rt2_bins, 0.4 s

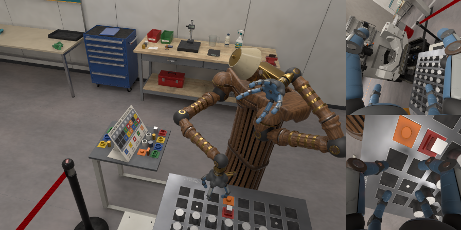R 466 326 1015, -1 -1 -100, 88 48 -1, 99, tips 0 -59 179, 59 0 178, 0 59 179, -59 0 179. L 336 339 1656, 94 16 -28, 10 -97 -22, 195, tips 0 110 179, 110 0 179, 0 -110 179, -110 0 179. Base. Camera 1164 1062 2346, -37 -71 -61, -90 44 3

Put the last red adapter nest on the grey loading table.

0 100 195 120 129 127 132 125 128 128 128 128 128 128 128 128 128 128 128 128 128 128 128 128 128 128 0 128 128 128 128 128 128 128 128 128 128 128 128 128 128 128
